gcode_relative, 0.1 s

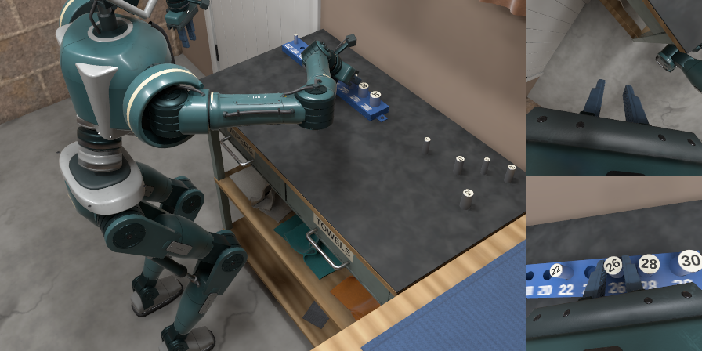R 644 -118 852, 70 10 -71, 13 -99 0, 25. L 350 335 865, 10 0 -100, -86 -51 -8, 30. Base. Camera -279 -1203 1884, 34 62 -71, 84 -54 -6

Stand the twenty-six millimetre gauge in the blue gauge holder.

T1 G91 G1 X0.0 Y0.0 Z-1.3 A0.0 B0.0 C0.0 S0.1
